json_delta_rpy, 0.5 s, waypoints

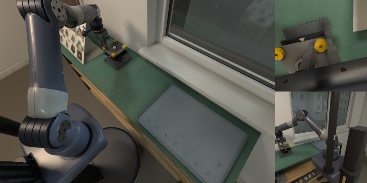R 520 374 123, 0 0 -100, -7 100 0, 24. Base. Camera 208 -304 691, 32 40 -86, 70 -71 -7

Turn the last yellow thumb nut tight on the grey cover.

{"arm": {"position": {"x": -1.7, "y": -3.4, "z": -0.1}, "rotation": {"roll": -0.1, "pitch": 0.0, "yaw": -66.6}, "grip": 0.16}, "base": {"forward": 0.0, "left": -0.1, "turn_left": 0.0}}
